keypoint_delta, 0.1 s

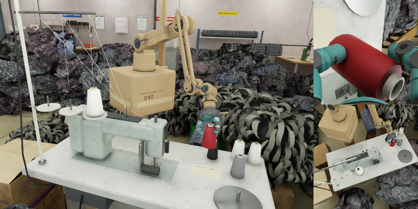R 278 471 974, 0 76 -65, -69 -47 -55, 63, tips 0 -40 119, 37 21 119, -37 22 119. Camera 1458, 1 33 94, 100 -3 0

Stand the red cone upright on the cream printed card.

R499529500490492492511506509t500505498i493501499m509493497
